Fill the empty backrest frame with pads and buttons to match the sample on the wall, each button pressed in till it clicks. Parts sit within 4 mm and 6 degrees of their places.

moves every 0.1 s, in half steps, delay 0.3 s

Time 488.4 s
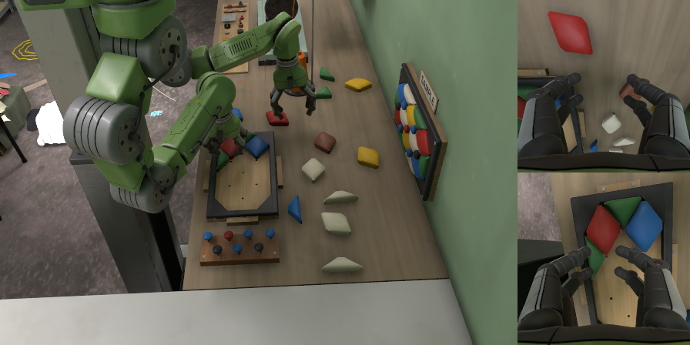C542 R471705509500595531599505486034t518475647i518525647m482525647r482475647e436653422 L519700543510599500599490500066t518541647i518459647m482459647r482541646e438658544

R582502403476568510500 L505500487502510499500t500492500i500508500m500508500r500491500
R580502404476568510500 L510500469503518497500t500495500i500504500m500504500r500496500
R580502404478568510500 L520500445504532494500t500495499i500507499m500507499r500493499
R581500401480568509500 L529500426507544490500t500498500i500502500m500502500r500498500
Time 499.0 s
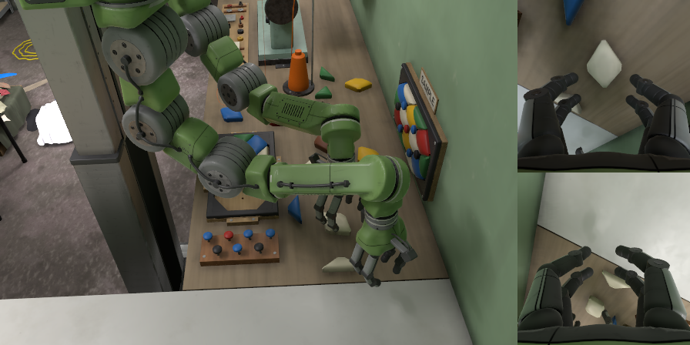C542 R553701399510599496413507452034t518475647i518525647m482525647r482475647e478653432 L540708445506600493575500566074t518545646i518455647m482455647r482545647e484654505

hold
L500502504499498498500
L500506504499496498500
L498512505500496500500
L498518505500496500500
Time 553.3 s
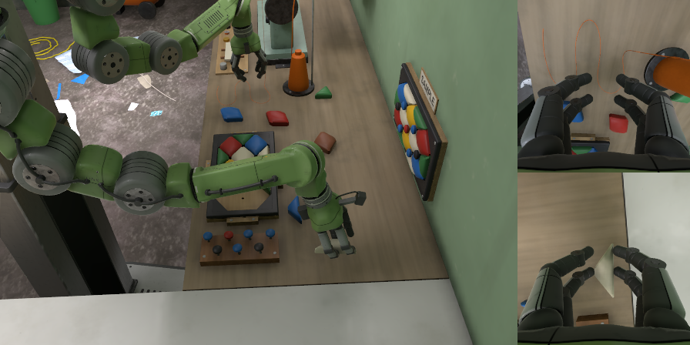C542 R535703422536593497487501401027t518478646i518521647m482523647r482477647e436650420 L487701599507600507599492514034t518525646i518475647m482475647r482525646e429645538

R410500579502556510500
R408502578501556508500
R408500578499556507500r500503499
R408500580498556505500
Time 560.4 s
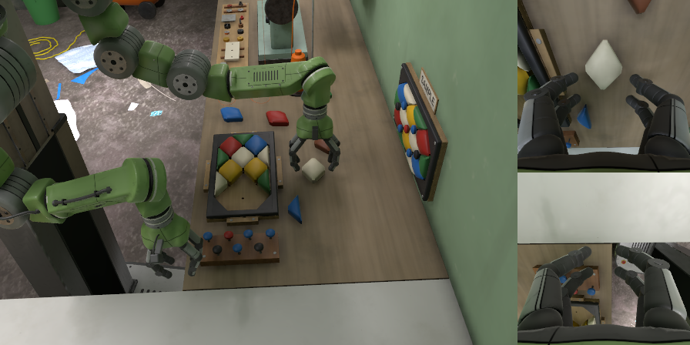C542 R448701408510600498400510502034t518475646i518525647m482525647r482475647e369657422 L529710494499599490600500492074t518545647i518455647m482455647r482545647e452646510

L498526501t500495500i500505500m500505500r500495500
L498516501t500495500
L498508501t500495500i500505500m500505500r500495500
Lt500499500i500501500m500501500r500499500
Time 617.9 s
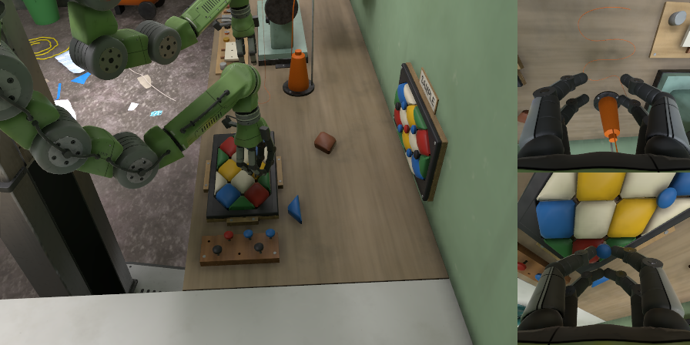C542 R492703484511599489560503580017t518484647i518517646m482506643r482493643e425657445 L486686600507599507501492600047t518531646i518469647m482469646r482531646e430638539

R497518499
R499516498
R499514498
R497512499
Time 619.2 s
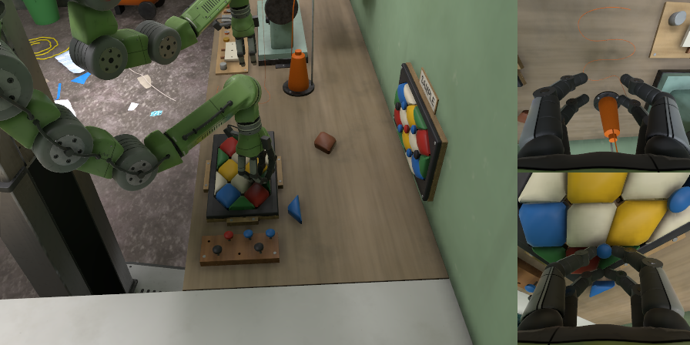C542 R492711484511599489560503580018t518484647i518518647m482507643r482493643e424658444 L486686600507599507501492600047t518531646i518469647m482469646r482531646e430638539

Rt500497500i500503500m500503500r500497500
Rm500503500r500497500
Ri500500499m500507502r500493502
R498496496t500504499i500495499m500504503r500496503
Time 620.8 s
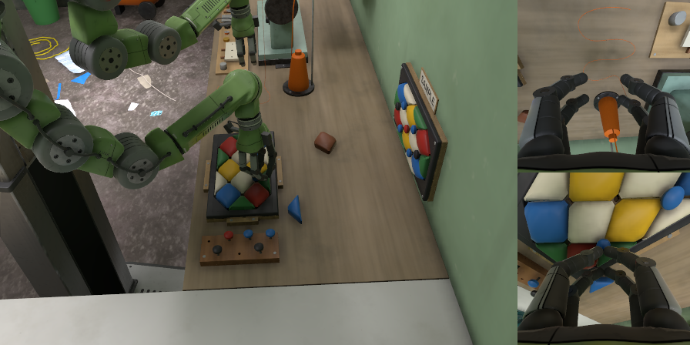C542 R493708484511599489560503580001t518492646i518508646m482507646r482492646e425657445 L486686600507599507501492600047t518531646i518469647m482469646r482531646e430638539

R496512495
Rt500499500
hold
hold
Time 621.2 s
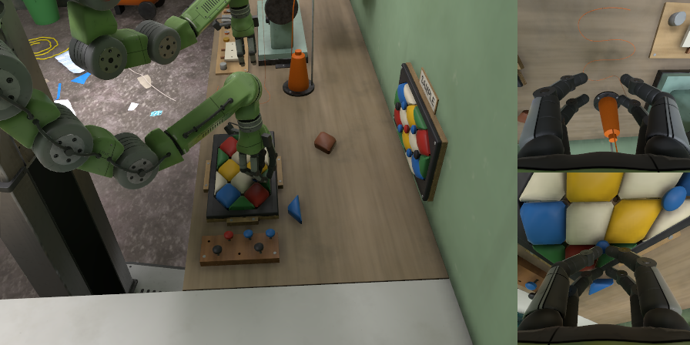C542 R493709484511599489560502580003t518491646i518510647m482510646r482491646e425657445 L486686600507599507501492600047t518531646i518469647m482469646r482531646e430638539

R495492493
R493476488500502500500t500495501i500503500m500504500r500496500
R483466462499508498500t500490500i500509499m500509500r500490500
R472468431497514497500t500487500i500513500m500513500r500486500
R457480403497518497500
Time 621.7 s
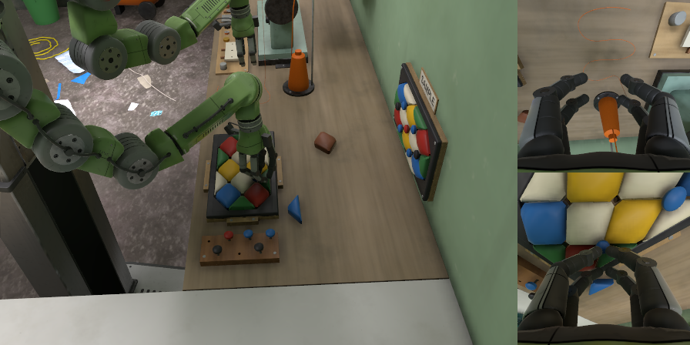C542 R492708484510599489560502580004t518490646i518511647m482510646r482491646e425658445 L486686600507599507501493600047t518531646i518469647m482469646r482531646e430638539

R451490384497522497500
R449498378494524496500
R448500377494526496500
R450500376494526496500
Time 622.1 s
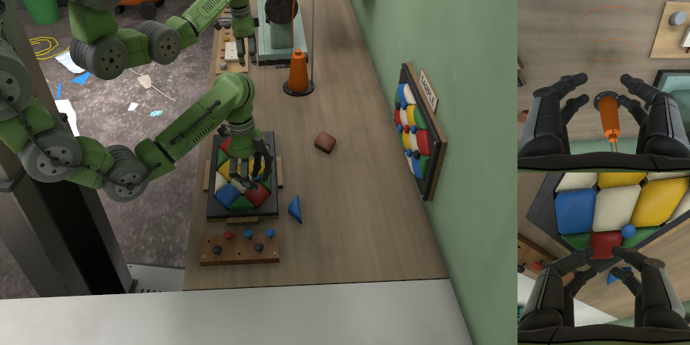C542 R487702470511599488567502574027t518478646i518521647m482521646r482479646e418662437 L486686600507599507501493600047t518531646i518469647m482469646r482531646e430638539

R449502380494524496500
R457504397497520497500
R466504419497516497500
R476506445495512498500
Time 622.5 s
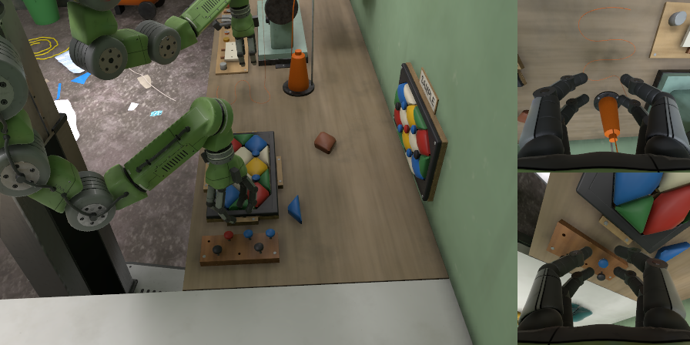C542 R476702444512598483579501561031t518476646i518523647m482523647r482476646e402666424 L486686599507599507501493600047t518531646i518469647m482469646r482531646e430638539

R483508466
R492506482
R496504491500502500500
R497502497500502500500
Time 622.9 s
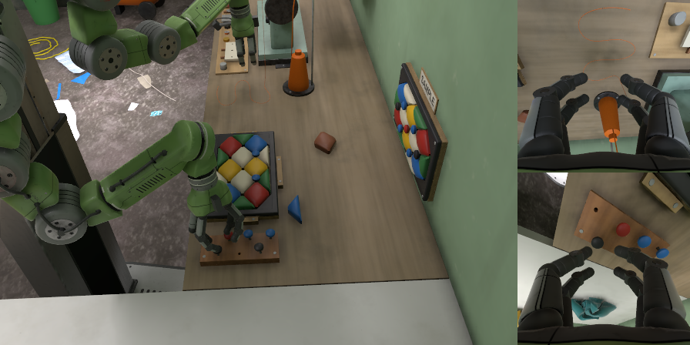C542 R469703426512597480586499551031t518476646i518523647m482523647r482476646e391668419 L486686600507599507501493600047t518531646i518469647m482469646r482531646e430638540

R497500499
hold
hold
hold
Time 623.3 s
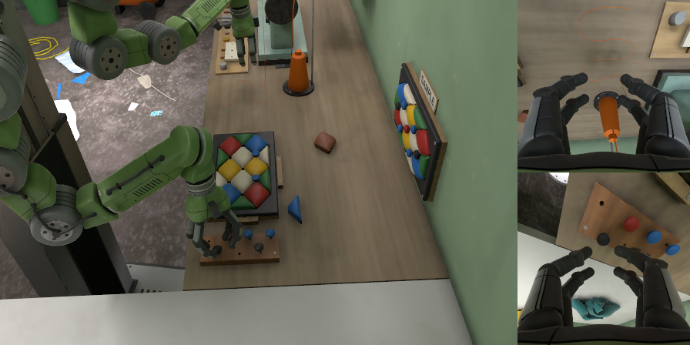C542 R468704423512597479587500549031t518476646i518523647m482523647r482476646e390668418 L486686600507599507501493600047t518531646i518469647m482469646r482531646e430638540

R497510499
R498520501
R498524501
R497526499t500502500i500497500m500497500r500502500
R497520499t500504500i500494500m500495500r500505500
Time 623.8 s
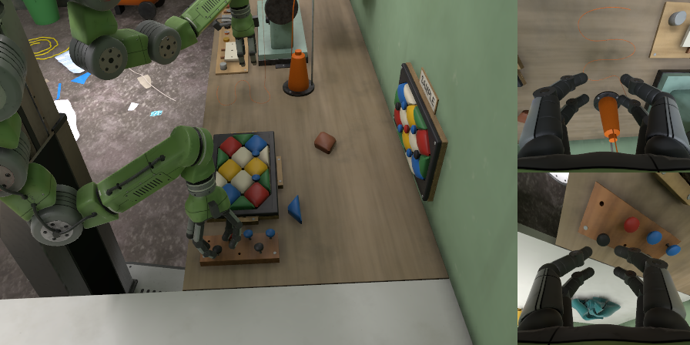C542 R468705423512597479587500549031t518476646i518523647m482523647r482476646e389668418 L486686600507599507501492600047t518531646i518469647m482469646r482531646e430638540

R497514497t500504500
R497508497t500504500i500494500m500495500r500505500
Rt500504500i500495500m500495500r500505500
Rt500504500i500499500r500505500
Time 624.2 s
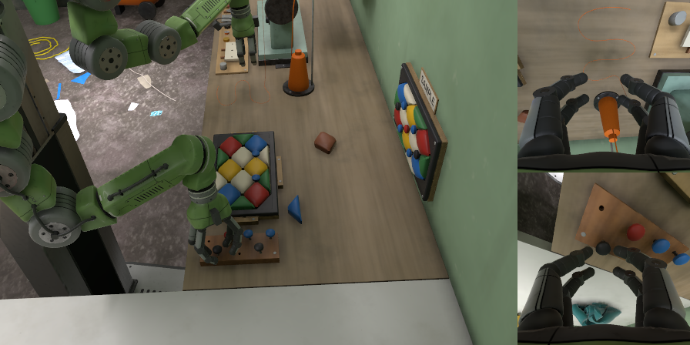C542 R468710424512597479587500549027t518478646i518521647m482521647r482478646e388669418 L486686600507599507501492600047t518531646i518469647m482469646r482531646e430638540

Rt500502499i500495498m500497499r500503499
Rt500505498i500489496m500493497r500507497
Rt500508496i500484493m500489495r500510495
Ri500486495m500491496
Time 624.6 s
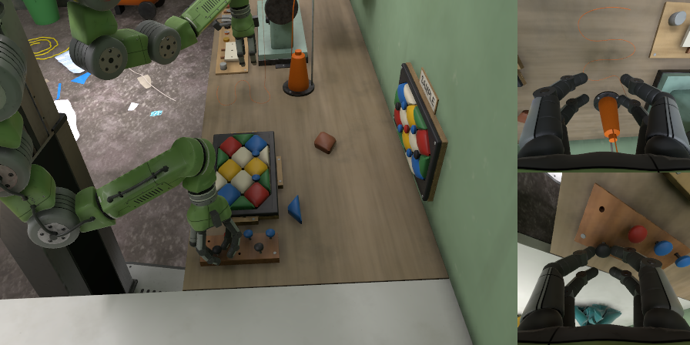C542 R468711424512597479587500549020t518482647i518517647m482516647r482484647e388669418 L486686600507599507501492600047t518531646i518469647m482469646r482531646e430638540

R497490499t500510497i500486495m500493498r500506498
R498476501m500497499
R499454503500498500500
R501438513501492502500
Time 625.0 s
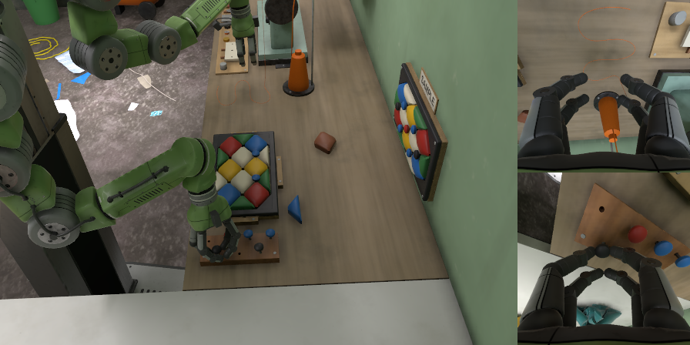C542 R468711424512597479587500549017t518482646i518515646m482507643r482493642e388669418 L486686600507599507501492600047t518531646i518469647m482469646r482531646e430638540

R508438547502476504500
R514450586502460505500
R517470608505448507500
R517488617505442507500
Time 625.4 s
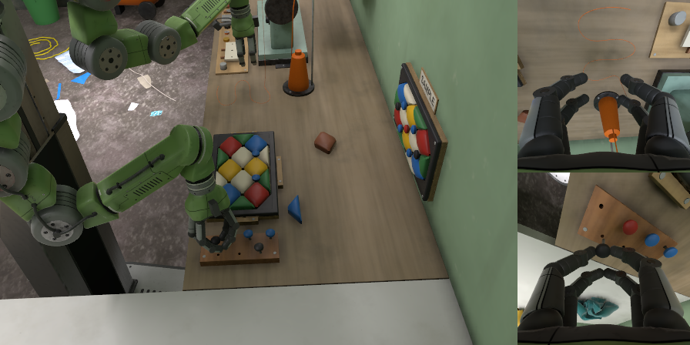C542 R468702425512597480586500552017t518482646i518516647m482506643r482493643e390668419 L486686600507599507501492600047t518531646i518469647m482469646r482531646e430638539

R518496619505442507500
R518498619506442504500
R518500619505440502500
R518500619504440500500
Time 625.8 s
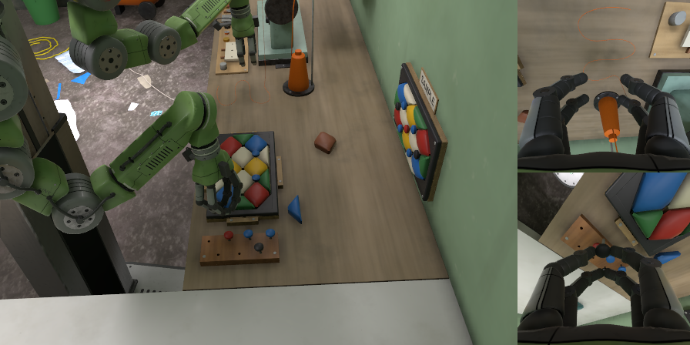C542 R472695447514598486561502579017t518482647i518516647m482506643r482493643e400665424 L486686600507599507501492600047t518531646i518469647m482469646r482531646e430638539

R518498619506440499500
R518498619507440497500
R518498619507442495500
R518498619506442493500
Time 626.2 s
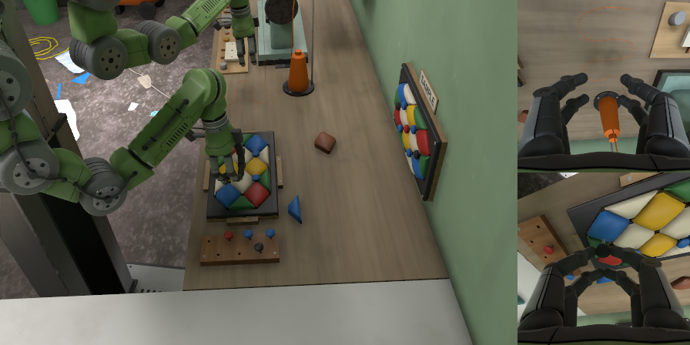C542 R476695474516599495521502598017t518482647i518516647m482506643r482493643e410663434 L486686600507599508501492600047t518531646i518469647m482469646r482531646e430638539

R518500619506440493500
R518502615505442491500
R514510596505452491500
R509520570504466494500
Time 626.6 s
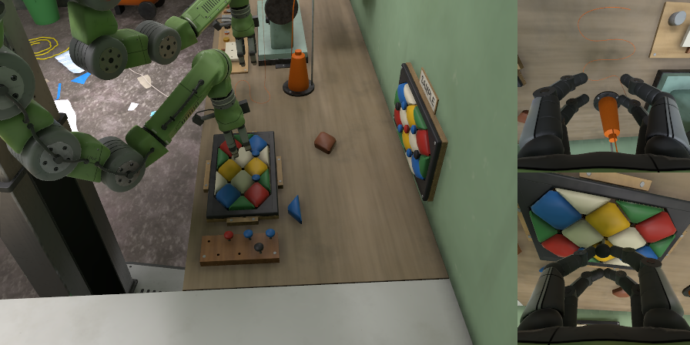C542 R481695501518598505477499597017t518482647i518516647m482506643r482493643e417658446 L486686600507599508501492600047t518531646i518469647m482469646r482531646e430638539

R504524540505480496500
R502522514
R500516500502498499500
R499506498
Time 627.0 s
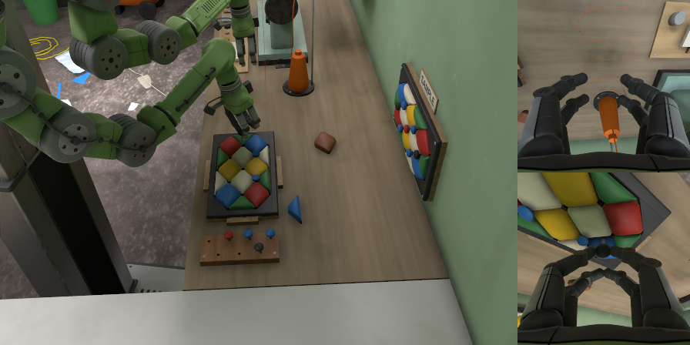C542 R484698523519597512444500583017t518482647i518516647m482506643r482493643e423652457 L486686600507599507501492600047t518531646i518469647m482469646r482531646e430638539

hold
R497500499501500497500
hold
hold
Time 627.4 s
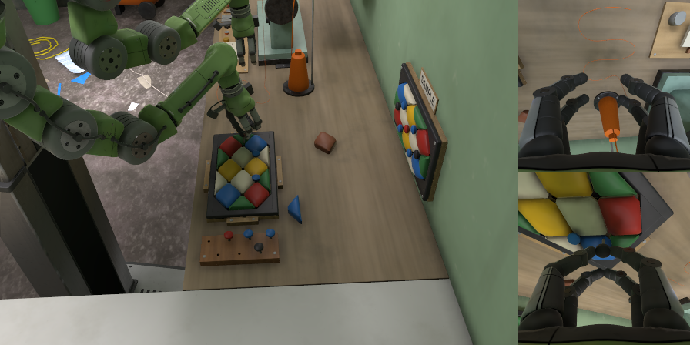C542 R484702525519597514441500581017t518482647i518516647m482506643r482493643e423652458 L486686599507599508501492600047t518531646i518469647m482469646r482531646e430638539

hold
R497500503
R492500508
R492502508
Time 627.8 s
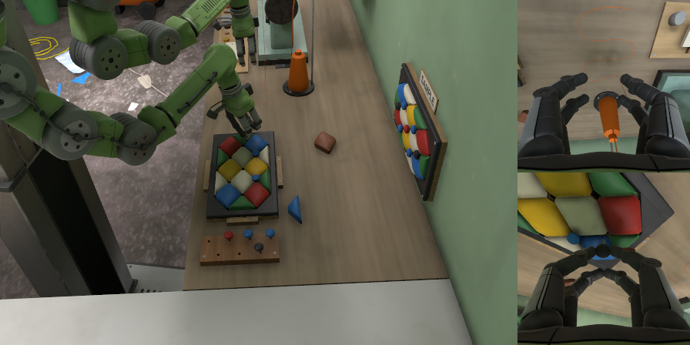C542 R484702525520597514441500581017t518482647i518516647m482506643r482493643e422652457 L486686600507599507501493600047t518531646i518469647m482469646r482531646e430638539

R495506504
R496512502
R497518499
R497520497
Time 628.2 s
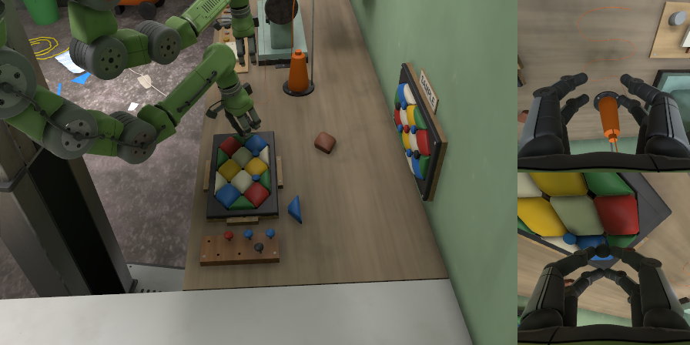C542 R484702526520597514441500581017t518482647i518516647m482506643r482493643e422652458 L486686600507599507501492600047t518531646i518469647m482469646r482531646e430638539

R497518497
R497516499
R499514498
R498512496
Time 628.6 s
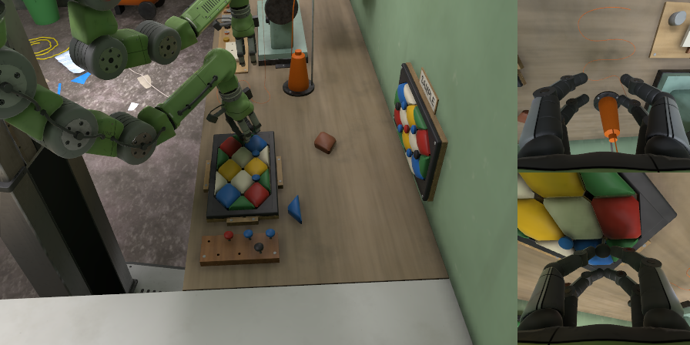C542 R484707527520597514441500581017t518482647i518516647m482506643r482493643e422653458 L486686600507599507501492600047t518531646i518469647m482469646r482531646e430638539

R497508499
R497502499
hold
hold
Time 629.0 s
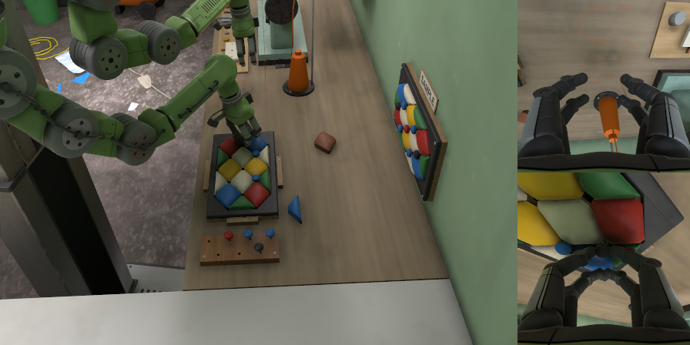C542 R484710526520597514441500581017t518482647i518516647m482506643r482493643e422653458 L486686600507599507501492600047t518531646i518469647m482469646r482531646e430638539

Rt500505498i500493498m500499499r500501499
Rt500501500i500499500m500499500r500501500
Rt500499500i500501500m500501500r500499500
Rt500498500i500501500m500502500r500498500
Rt500498500i500502500m500503500r500497500
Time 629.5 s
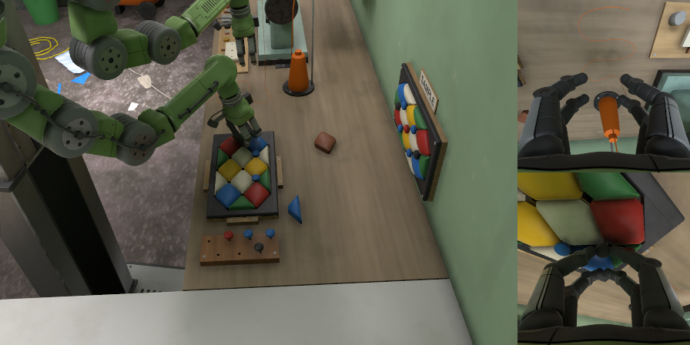C542 R484710527520597514441500581018t518482647i518516647m482506643r482493643e422653458 L486686600507599507501492600047t518531646i518469647m482469646r482531646e430638539

Rt500497499i500502499m500503500r500497500
Ri500502499
Rt500499500i500502500m500503501r500497501
Rt500501500m500507502r500494502
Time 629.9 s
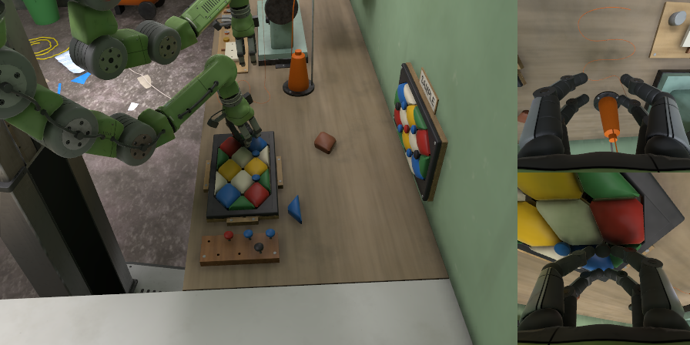C542 R484710527520597514441500581022t518480647i518518647m482508643r482491643e422653458 L486686600507599507501492600047t518531646i518469647m482469646r482531646e430638539

R497496499m500508503r500492503
Rt500501500i500501500m500507502
Rr500496501
Rm500503501r500497501
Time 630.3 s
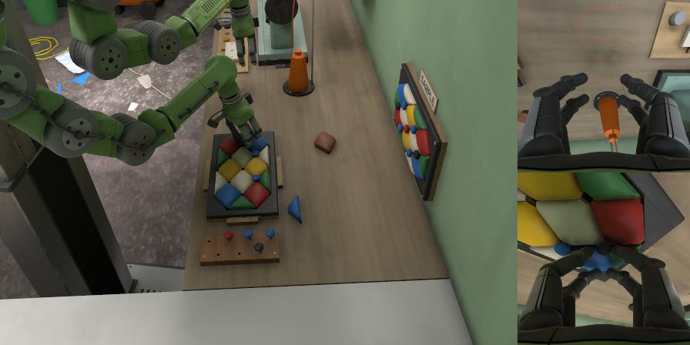C542 R484710527520597514441500581026t518478646i518520647m482512644r482487644e422653458 L486686600507599507501492600047t518531646i518469647m482469646r482531646e430638539

hold
hold
R499492498t500504500i500495500m500496500r500505500
R497486499r500505500
R497484497t500504500i500495500m500495500r500505500
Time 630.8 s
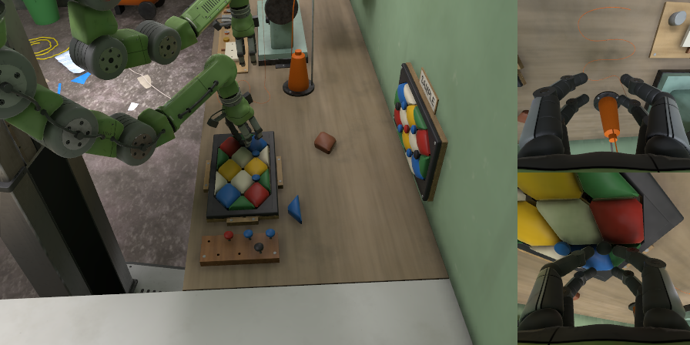C542 R484710527520597514441500581025t518479646i518521647m482520646r482480646e422653458 L486686600507599507501492600047t518531646i518469647m482469646r482531646e430638539

R497486497t500504500i500495500m500495500r500505500
Rt500504500i500495500m500496500r500505500
R497494499t500504500i500495500m500495500r500505500
R497498499t500504500i500496500
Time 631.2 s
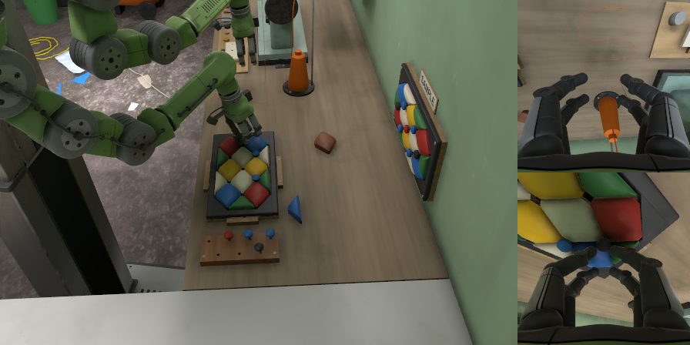C542 R483707526520597514441500581016t518484646i518516647m482515646r482485647e422653458 L486686600507599507501492600047t518531646i518469647m482469646r482531646e430638539

R497502499t500501500i500497499m500498499r500503499
R497506499t500504498i500492497m500493497r500508497
R499510498t501500500i500499500m500499500r500501500
R499512498t500503499i500496499m500496499r500504499
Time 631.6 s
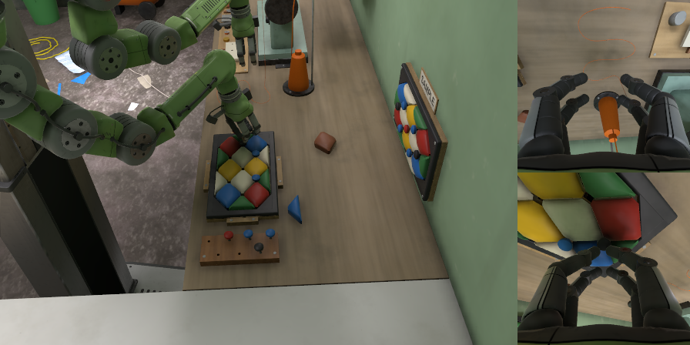C542 R483707526520597514441500581006t518489646i518511647m482511646r482490647e422653458 L486686600507599507501492600047t518531646i518469647m482469646r482531646e430638539

R498514496t500504499i500495498m500494498r500505498
hold
R498510495
Rr500505498
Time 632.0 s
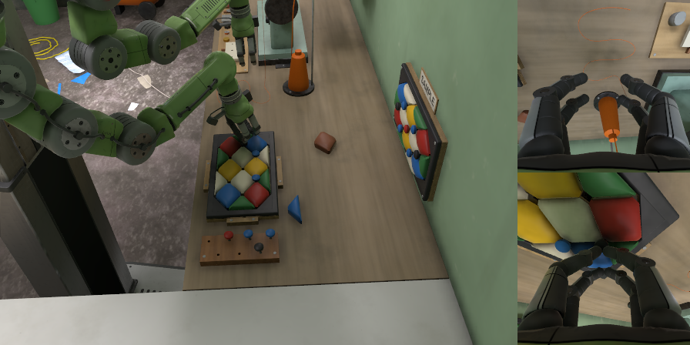C542 R483708527520597514441500581001t519490646i518507645m482508645r482493646e422653458 L486686600507599507501492600047t518531646i518469647m482469646r482531646e430638539

hold
R498508496
R498496495500498500500
R497480488500496500500
R493468464498484501500t500498500i500501500m500501499r500499499
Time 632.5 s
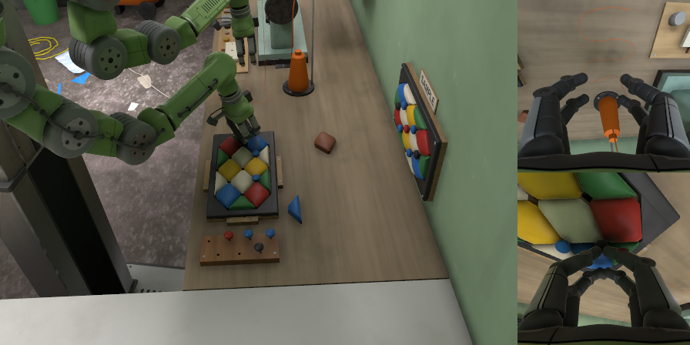C542 R483708527520597514441500581000t518490646i518507645m482507645r482494645e422653458 L486686600507599507501492600047t518531646i518469647m482469646r482531646e430638539

R489468435496470502500t500490501i500511502m500510501r500490501
R484480404495456502500t500486501i500518502m500516501r500484501
R482490385495444504500t500488501m500515502r500485502
R482498379495440504500i500510501r500490501
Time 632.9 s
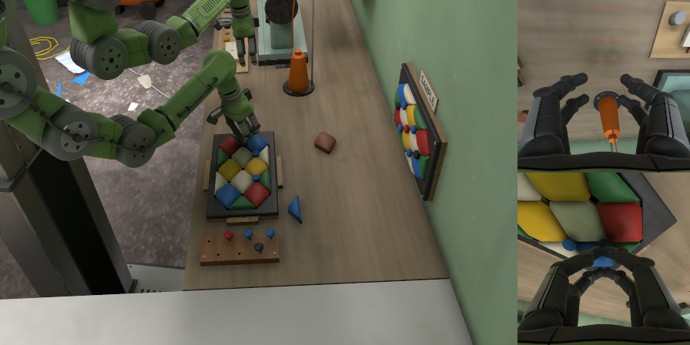C542 R483705523518597515437500577000t518491645i518505644m482507645r482494645e421654456 L486686600507599507501493600047t518531646i518469647m482469646r482531646e430638539

R482500379495440504500
R482500379495440504500
R482500379497442503500
R481500377499442503500
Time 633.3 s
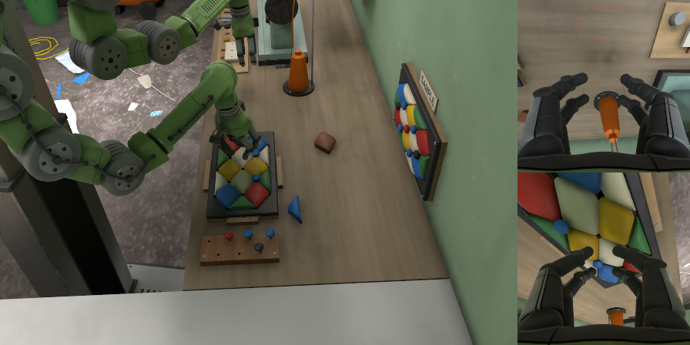C542 R479702500510598518412501548028t518477646i518522646m482522647r482479647e416661441 L486685599507599507501493600047t518531646i518469647m482469646r482531646e430638539

R481500377501440502500
R481500377503440503500
R482502381503442503500
R485504397503450501500
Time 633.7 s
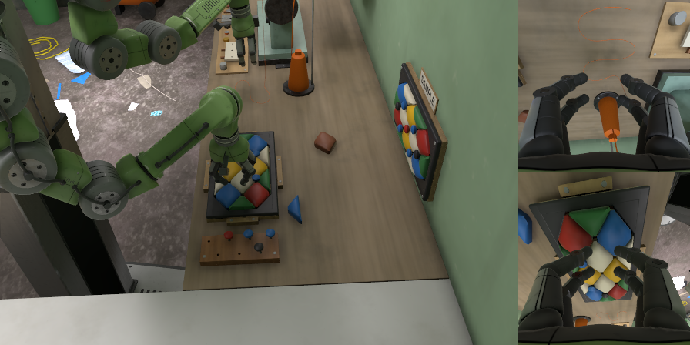C542 R475702474501598519400500505030t518477646i518523647m482523647r482477647e409663428 L486686600507599507501493600047t518531646i518469647m482469646r482531646e430638539

R487504421503460501500
R489506446503474501500
R494506467503484501500
R496506482500492500500
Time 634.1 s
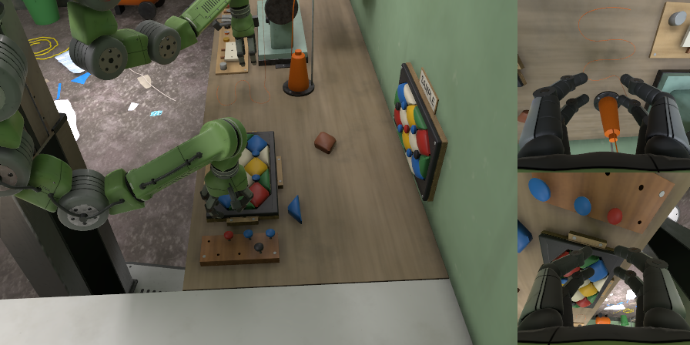C542 R472702450491597521407500464030t518477646i518523647m482523647r482477647e404661421 L486686599507599507501493600047t518531646i518469647m482469646r482531646e430638539

hold
R498502496
hold
hold
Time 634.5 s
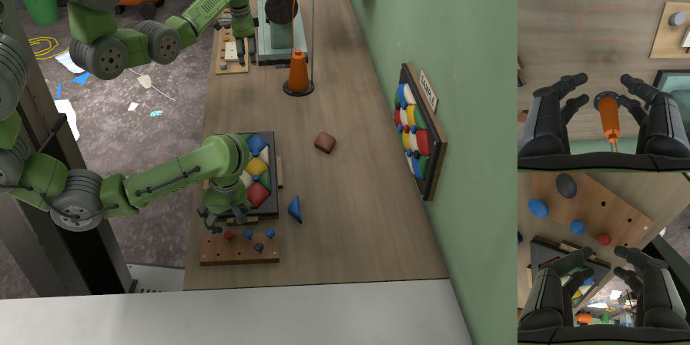C542 R470704442488597522413500451030t518477646i518523647m482523647r482477647e403660420 L486686600507599507501493600047t518531646i518469647m482469646r482531646e430638540

R497498499500498500500
hold
hold
R497510499
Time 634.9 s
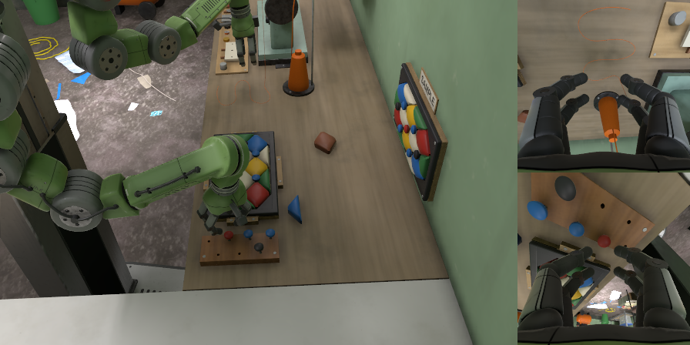C542 R470704441488597521413500451030t518477646i518523647m482523647r482477647e403660420 L486686600507599507501492600047t518531646i518469647m482469646r482531646e430638539

R496520500
R496524500
R495526498t500503500i500497500m500497500r500503500
R497522499t500505500i500495500m500495500r500505500
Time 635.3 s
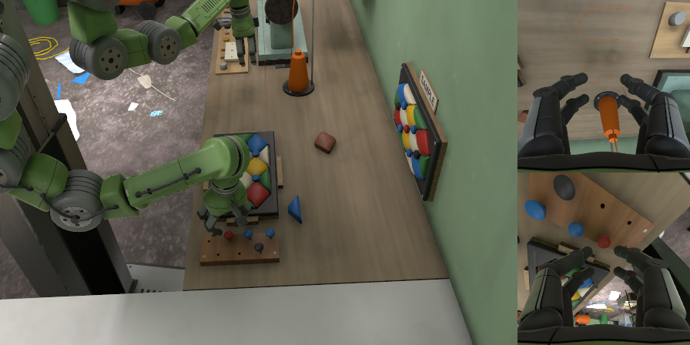C542 R470705441488597521413500450030t518477646i518523647m482523647r482477647e403660420 L486686600507599507501492600047t518531646i518469647m482469646r482531646e430638539

R499514498m500495500r500505500
R497508499t500505500i500495500m500495500r500505500
Rt500505500i500495500m500495500r500505500
Rt500503499i500495498m500496498r500504498
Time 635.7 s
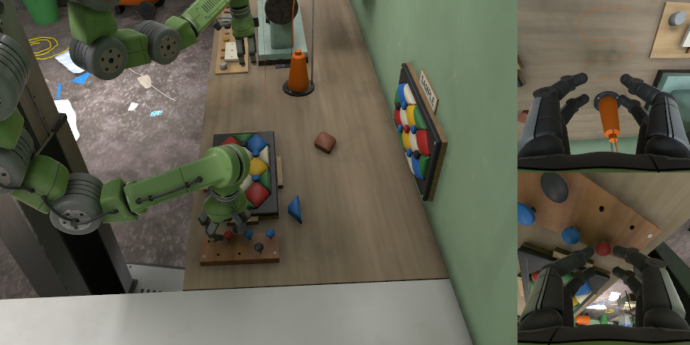C542 R470711442487597521413500450024t518480646i518520647m482520647r482480647e402662420 L486686600507599507501492600047t518531646i518469647m482469646r482531646e430638539

Rt500505498i500491497m500492497r500508497
Rt500508496i500487494m500489495r500511495
Ri500488495
R499498498t500510496i500486495m500493497r500507497
